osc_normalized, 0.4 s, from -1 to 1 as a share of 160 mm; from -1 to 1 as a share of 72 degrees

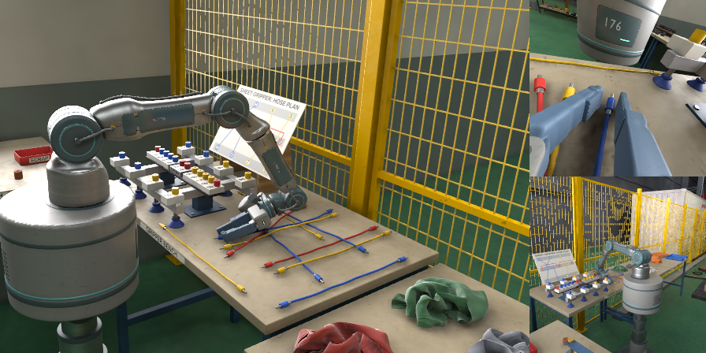R 440 1 869, -90 15 -40, 16 99 0, 24. Base. Camera -146 -1365 1599, 44 83 -34, 89 -46 4

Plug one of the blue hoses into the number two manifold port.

[-0.015, -0.014, 0.017, -0.002, -0.004, 0.000, 0.57, 0.000, 0.000, 0.000]
